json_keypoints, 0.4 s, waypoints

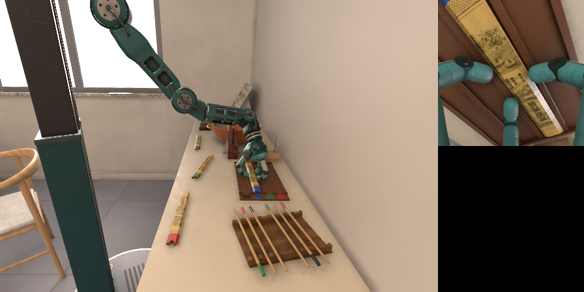R 518 -201 9, 0 -1 -100, -1 100 -1, 44, tips 0 -31 136, 26 15 136, -26 15 136. Base. Camera -35 -867 460, 47 81 -35, 87 -50 1
{"arm": {"points": [518.9, -199.9, 128.6, 518.7, -233.6, 9.0, 518.0, -169.4, 8.1], "thumb": [0.0, -30.6, 136.2], "index": [26.2, 15.1, 136.4], "middle": [-26.3, 15.2, 136.2]}, "base": [0.0, 0.0, 0.000]}

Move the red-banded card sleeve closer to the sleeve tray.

{"arm": {"points": [519.1, -200.0, 132.0, 518.8, -234.3, 12.5, 518.2, -168.8, 11.6], "thumb": [0.0, -30.9, 136.3], "index": [26.3, 15.6, 136.3], "middle": [-27.8, 15.7, 136.7]}}
